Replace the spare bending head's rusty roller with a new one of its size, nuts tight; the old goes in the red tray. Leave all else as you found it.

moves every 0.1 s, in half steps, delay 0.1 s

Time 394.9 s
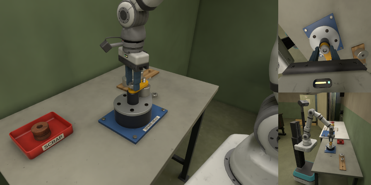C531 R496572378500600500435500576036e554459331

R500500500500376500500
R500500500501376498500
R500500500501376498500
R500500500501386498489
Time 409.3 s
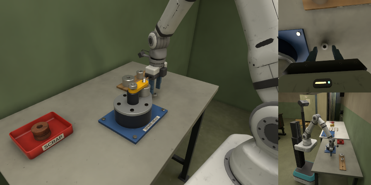C531 R520601419500600500559500581050e549473364

R500526500
R501520498
R500514500
hold
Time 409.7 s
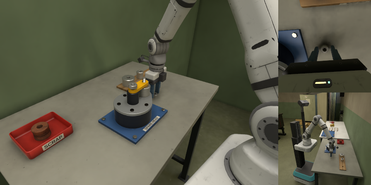C531 R520606419500600500558500581042e548476367

hold
R500500500500500500483
hold
hold
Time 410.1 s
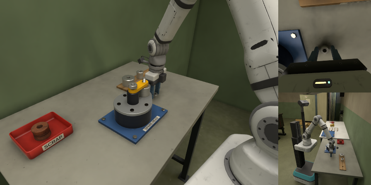C531 R519607419500600500558500581039e547476368

hold
hold
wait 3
R501478498500492500500
R501456498500478500500
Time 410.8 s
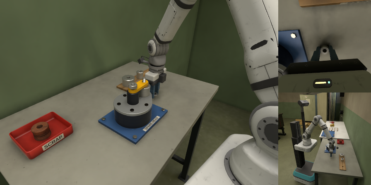C531 R519607419500600500558500581029e547476368

R501432498501448498500
R500420497501416498500
R495408494500396497500
R494404488498390499500
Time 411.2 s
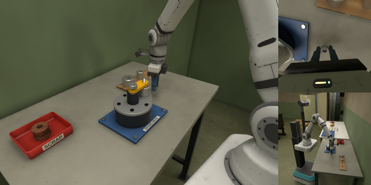C531 R520595419500600500526500597029e551471360

R490404480498388499500
R485410472500388500500
R480416459501386498500
R474426447501386498500
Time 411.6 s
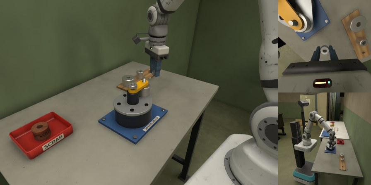C531 R517575415500600500448500586029e556464349

R467446432498386499500
R461466423498388499500
R461488423498396499500
R465504431500408500500
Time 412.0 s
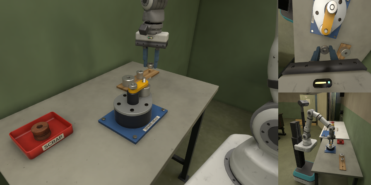C531 R511563401500600500402500520029e559459336

R478518455500436500500
R489524477498462499500
R497518493497482500500
hold
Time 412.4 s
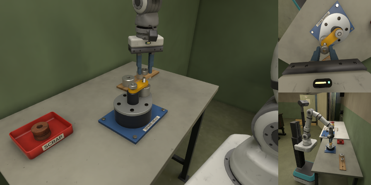C531 R506566391501600500404501471029e558458332

hold
R500498500
hold
R500504500
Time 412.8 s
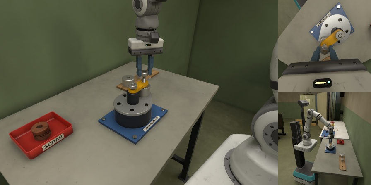C531 R506567391500600500405500469029e558459333

R500508500
R500512500
R500512500
R500510500
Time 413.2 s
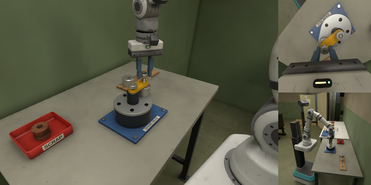C531 R506569391500600500405500469029e558459334

R500510500
R500512500
R500512500
R500510500
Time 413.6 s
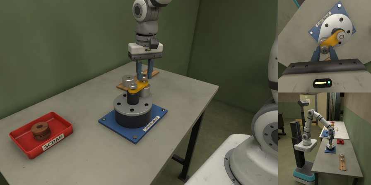C531 R506571391500600500405500469029e557459335

hold
R500500500
hold
hold
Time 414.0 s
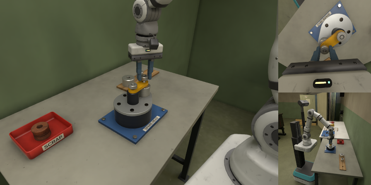C531 R506571391500600500405500469029e557459335

hold
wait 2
R499500502500550500500
R499500502502598501500
R499500502502620501500
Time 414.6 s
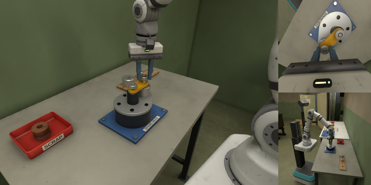C531 R506571391500600500400500492029e557459335

R500500503500622500500
R500500503499622502500
R502500501500616503500
R503500502502590501500
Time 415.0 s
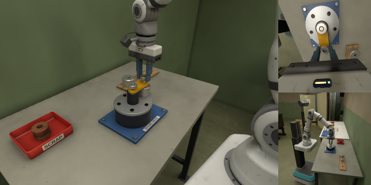C531 R506571391500600500429500571029e556459335

R503500502500560500500
R504500501500544500500
R504500501500540500500
R503500500500540500500
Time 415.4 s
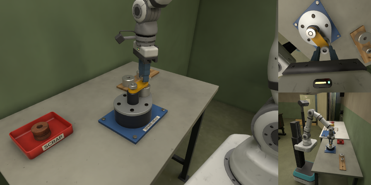C531 R506571391500600500467500594029e557459335

R503500500500546500500
R503500500500572500500
R503500500500602500500
R504500498500618500500
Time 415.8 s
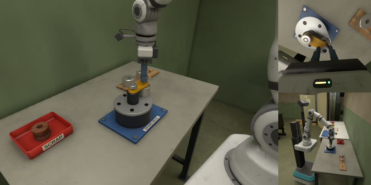C531 R506571391500600500511500599029e556459335

R504500498500616500500
R504500498499590502500
R502500497499560502500
R502500497500544500500
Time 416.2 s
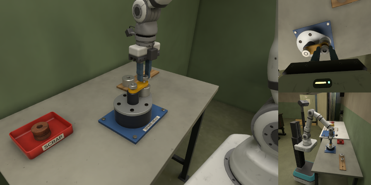C531 R506571392500600501574500567029e556459335

R502500497498540499500
R502500497498540499500
R502500497500546500500
R501500496499572502500
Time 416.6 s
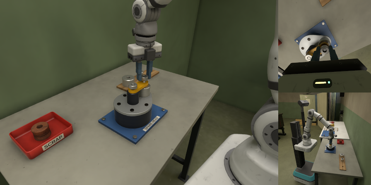C531 R506571392500600501591500542029e556459335

R501500496499602502500
R501500496499618502500
R501500496499616502500
R499500494499590502500
